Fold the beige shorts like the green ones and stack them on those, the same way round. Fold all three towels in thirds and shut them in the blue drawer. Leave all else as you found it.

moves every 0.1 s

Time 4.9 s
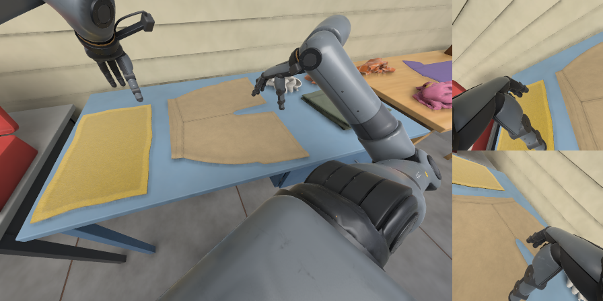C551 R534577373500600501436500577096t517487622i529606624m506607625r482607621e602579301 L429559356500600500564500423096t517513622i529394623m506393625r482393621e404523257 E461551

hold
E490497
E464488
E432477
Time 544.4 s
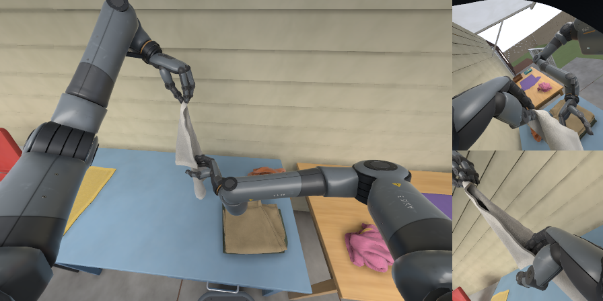C543 R465613350404514525525500597044t517517623i526577624m506577624r485577621e585576305 L463556371521596483404524516000t519463624i524445626m506449626r487453621e416554309 E500543

hold
R500500500
hold
hold
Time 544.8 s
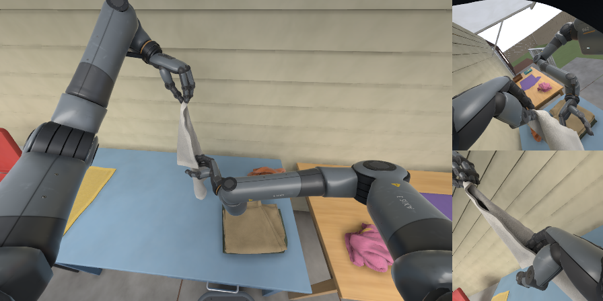C543 R464613350404514525526500597044t517517623i526577624m506577624r485577621e584576305 L463555371521596483404524516000t519463624i524445626m506449626r487453621e416554309 E500543

hold
hold
hold
hold
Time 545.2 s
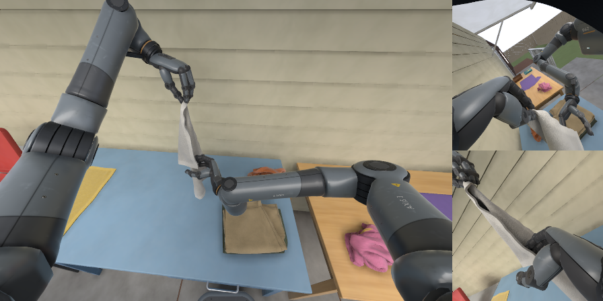C543 R465613350404514525525500597044t517517623i526577624m506577624r485577621e584576305 L463555371521596483404524516000t519463624i524445626m506449626r487453621e416554309 E500543

hold
hold
hold
hold
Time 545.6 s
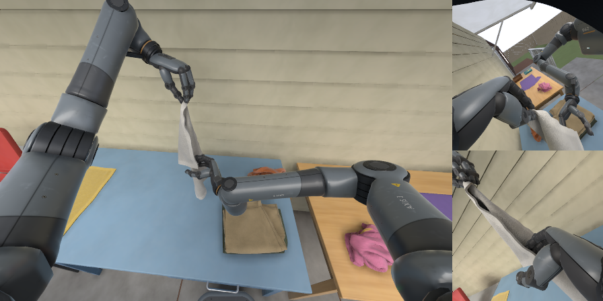C543 R465613350404514525525500597044t517517623i526577624m506577624r485577621e584576305 L463555371521596483404524516000t519463624i524445626m506449626r487453621e416554309 E500543

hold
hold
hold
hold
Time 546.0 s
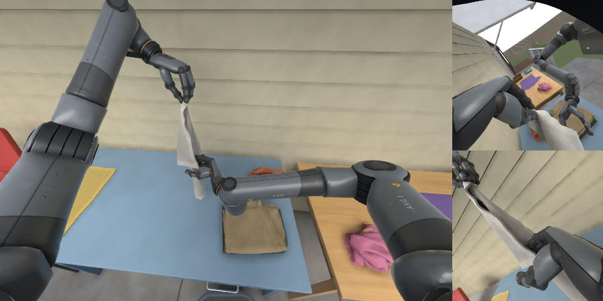C543 R465613350404514525525500597044t517517623i526577624m506577624r485577621e584576305 L463555371521596483404524516000t519463624i524445626m506449626r487453621e416554309 E500543

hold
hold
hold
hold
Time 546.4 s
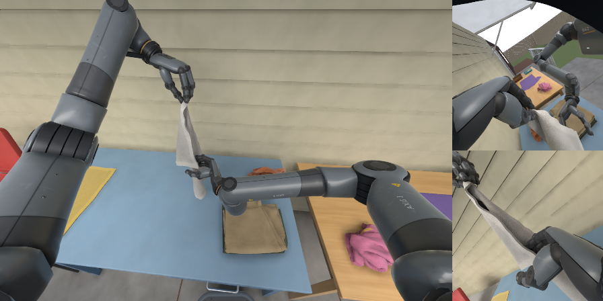C543 R465613350404514525525500597044t517517623i526577624m506577624r485577621e584576305 L463555371521596483404524516000t519463624i524445626m506449626r487453621e416554309 E500543

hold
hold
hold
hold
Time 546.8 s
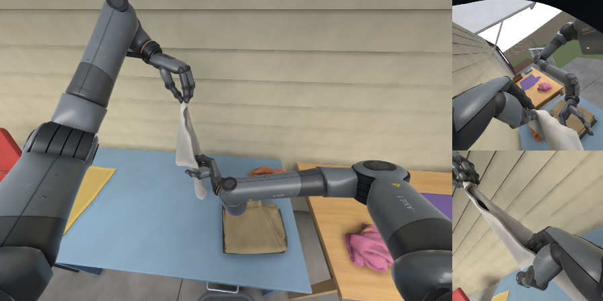C543 R465613350404514525525500597044t517517623i526577624m506577624r485577621e584576305 L463555371521596483404524516000t519463624i524445626m506449626r487453621e416554309 E500543

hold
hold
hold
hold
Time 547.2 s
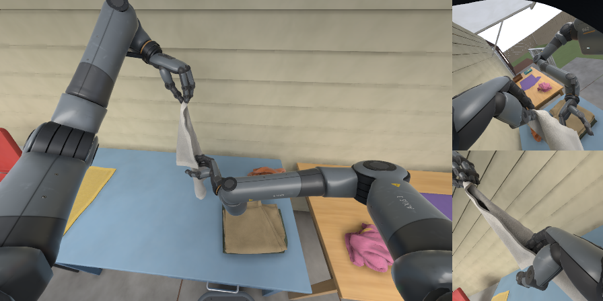C543 R465613350404514525525500597044t517517623i526577624m506577624r485577621e584576305 L463555371521596483404524516000t519463624i524445626m506449626r487453621e416554309 E500543

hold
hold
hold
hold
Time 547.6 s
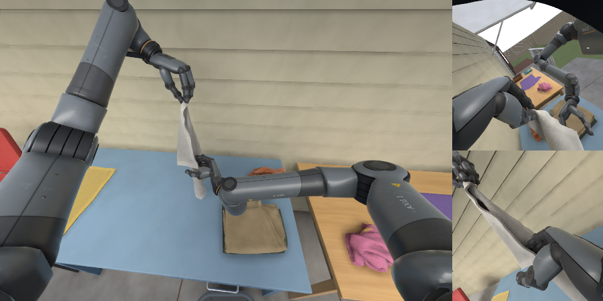C543 R465613350404514525525500597044t517517623i526577624m506577624r485577621e584576305 L463555371521596483404524516000t519463624i524445626m506449626r487453621e416554309 E500543

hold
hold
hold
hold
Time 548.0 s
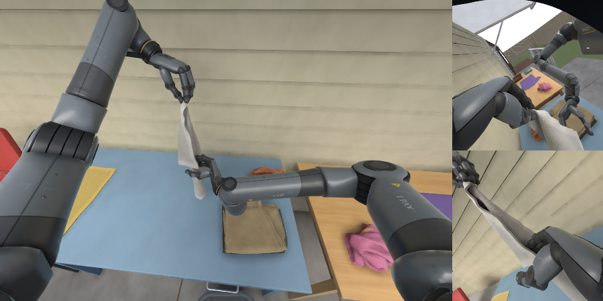C543 R465613350404514525525500597044t517517623i526577624m506577624r485577621e584576305 L463555371521596483404524516000t519463624i524445626m506449626r487453621e416554309 E500543

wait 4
Rr500499500
Rt500505500i500496500m500496500r501494500
R500500501
R501500502i500496500m500496500r501494499
